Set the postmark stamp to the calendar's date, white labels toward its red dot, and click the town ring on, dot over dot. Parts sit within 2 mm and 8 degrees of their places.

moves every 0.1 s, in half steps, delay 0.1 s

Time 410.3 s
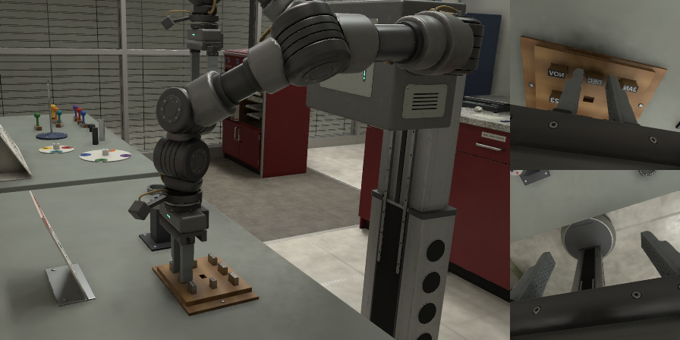C515 R470535574500600500459500591110e467446634 L470609468500600500453500588030e520506455

L500502500
hold
L500500500500500500481
hold
hold
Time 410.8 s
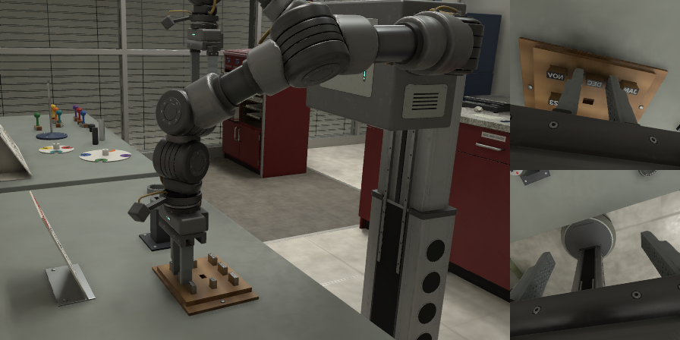C515 R470535574500600500459500591110e467446634 L470610468500600500453500588026e520506455

hold
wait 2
L501494502
L501482502
L499456503
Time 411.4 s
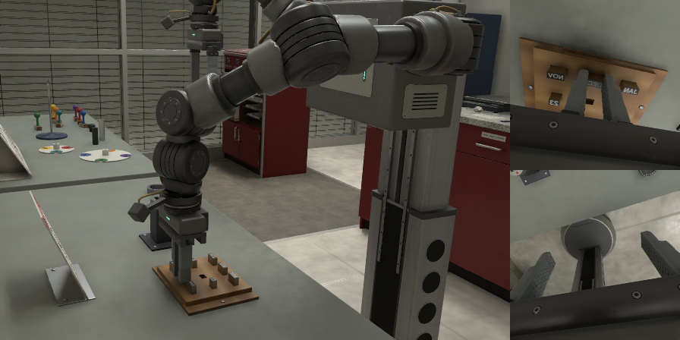C515 R470535574500600500459500591110e467446634 L470609468500600500453500588019e520505455

L497428509
L490412528
L482410552
L472422578
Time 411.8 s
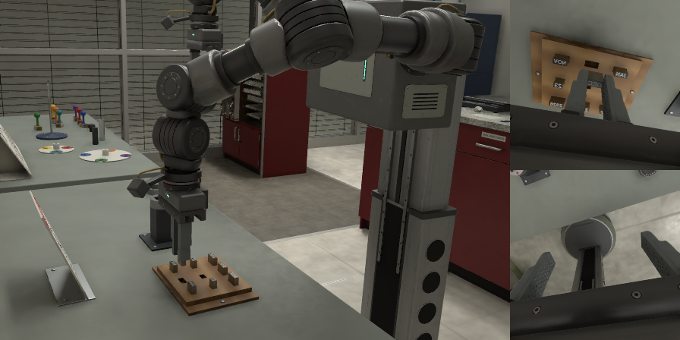C515 R470535573500600500459500591110e467446634 L469595472500600500453500588019e520495456

L463442593
L459460605
L457472607e457484581
L459474610
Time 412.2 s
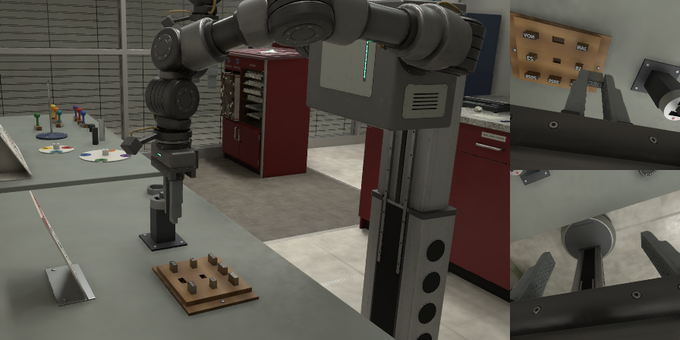C515 R470535574500600500459500591110e467446634 L461584490500600500453500588019e512490469

L459476610
L461480604
L466490594
L473502572
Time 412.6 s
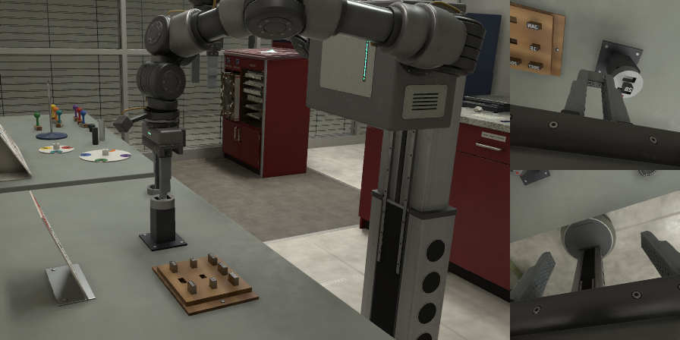C515 R470535574500600500459500591110e467446634 L453580511500600500453500588019e505490488

L483516547
L489524524
L497524507
L500516500
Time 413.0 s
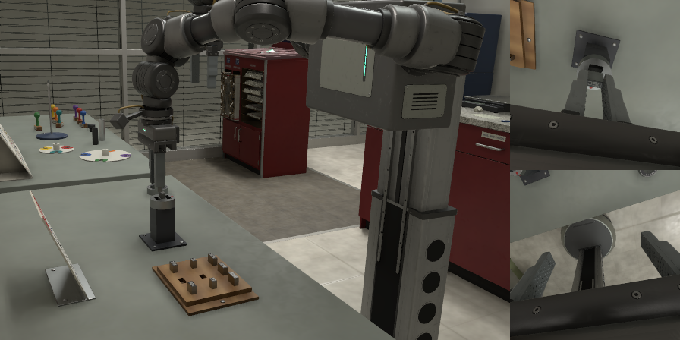C515 R470535574500600500459500591110e467446634 L450583520500600500453500588019e503493495

hold
hold
L500498500
hold
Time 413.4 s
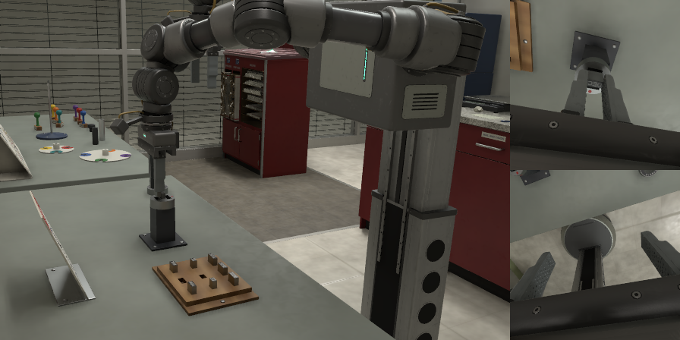C515 R470535574500600500459500591110e467446634 L450585520500600500453500588019e503494495

L500500500
L500504500
L499508498
L499512498
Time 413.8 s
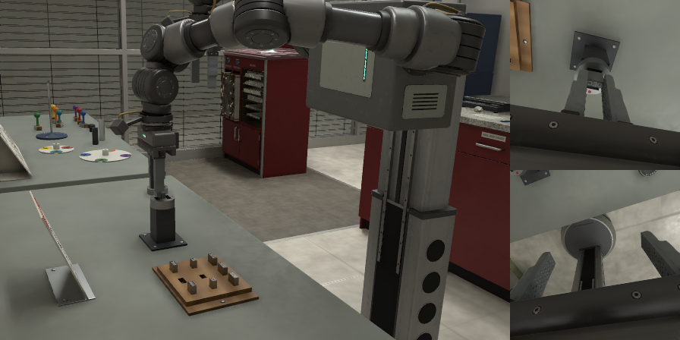C515 R470535574500600500459500591110e467446634 L450585520500600500453500588019e502494495

L500512500
L500512500
L500512500
L500512500
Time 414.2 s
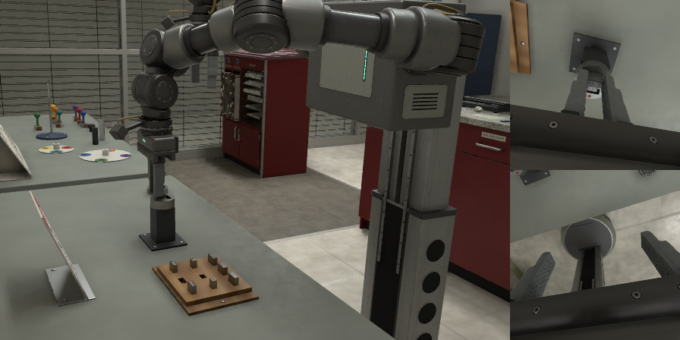C515 R470535574500600500459500591110e467446634 L450588520500600500453500588019e502496495

L500512500
hold
hold
L500502500500500500510
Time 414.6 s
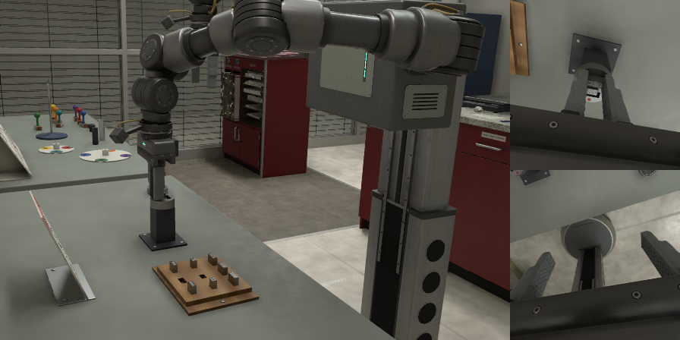C515 R470535574500600500459500591110e467446634 L450589520500600500453500588019e502497495

L500502500500500500509
hold
hold
L502496499
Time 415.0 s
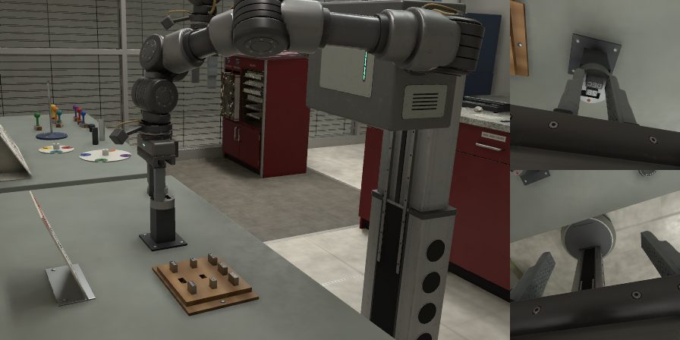C515 R470535574500600500459500591110e467446634 L450590520500600500453500588028e502497495

L502486499
L504474495500500500507
L517466479
L537468457
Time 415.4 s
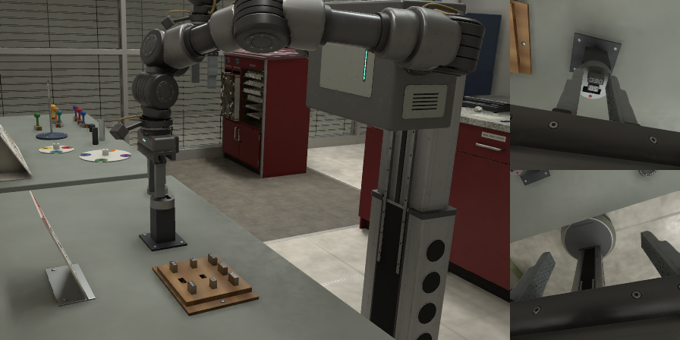C515 R470535574500600500459500591110e467446634 L451586519500600500453500588035e503494493

L558482431
L571504415e540486393
L574518409e546494394
L573524410e550498401
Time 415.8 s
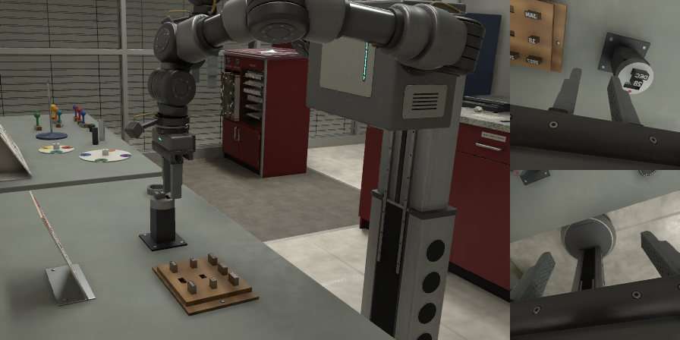C515 R470535574500600500459500591110e467446634 L464585503500600500453500588035e510491473

L573526414
L575526413
L574526412
L574528412
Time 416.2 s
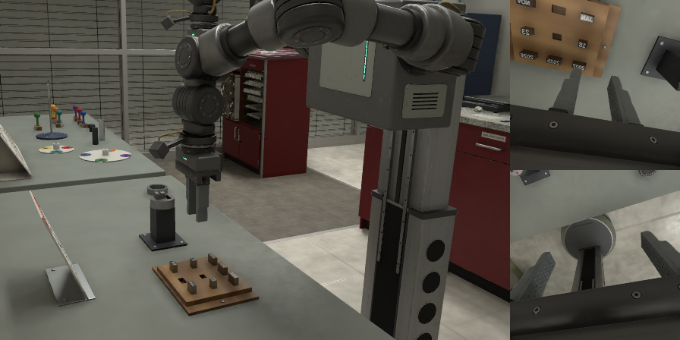C515 R470535574500600500459500591110e467446634 L478590486500600500453500588035e522492454

L571534415
L566540421
L549544440
L535546458e531524470
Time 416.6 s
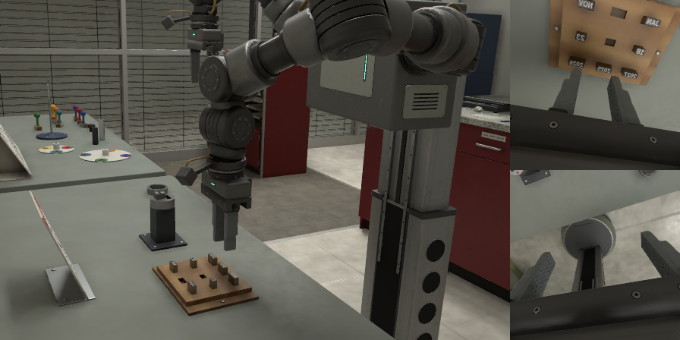C515 R470535574500600500459500591110e467446634 L491598471500600500453500588035e534497441

L517538479e513520487
L507528493e502512496
L500514500
L498506501
